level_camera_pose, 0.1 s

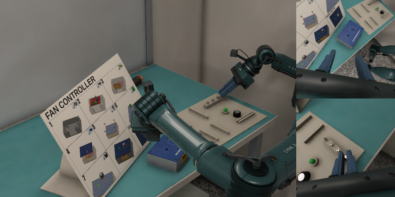R 262 899 1618, -71 71 -6, -8 1 100, 8. L 9 735 1103, 8 77 63, 99 0 -12, 50. Base. Camera 1783, -1 49 87, 100 2 0
R566725655429571494492501600008 L502684526508577563599500488050 B500500500

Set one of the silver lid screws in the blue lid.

R566723655429571494492501600000
